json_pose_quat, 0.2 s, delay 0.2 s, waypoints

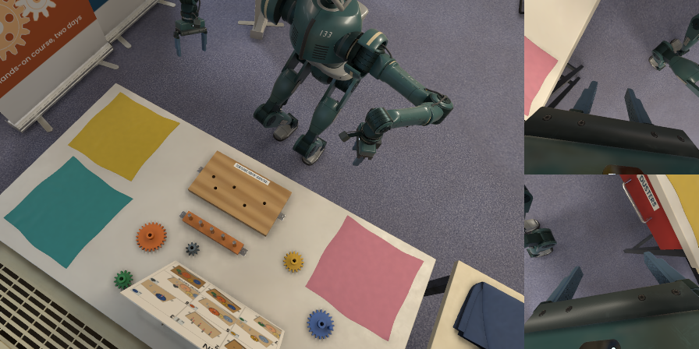R 411 -375 899, 31 24 -92, 94 -19 27, 110. L 381 427 955, 1 -1 -100, -81 -58 -1, 50. Base. Camera 1053 511 1955, -35 -25 -90, -66 74 6
{"right": {"position": [0.411, -0.375, 0.899], "rotation": [0.009, 0.746, 0.635, 0.202], "gripper": 0.110}, "left": {"position": [0.381, 0.427, 0.955], "rotation": [0.000, -0.889, 0.457, -0.006], "gripper": 0.050}, "base": [0.000, 0.000, 0.000]}

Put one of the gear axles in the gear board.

{"right": {"position": [0.435, -0.341, 0.909], "rotation": [-0.107, 0.863, 0.400, 0.288]}, "left": {"position": [0.381, 0.426, 0.956], "rotation": [-0.003, -0.887, 0.462, -0.004]}}
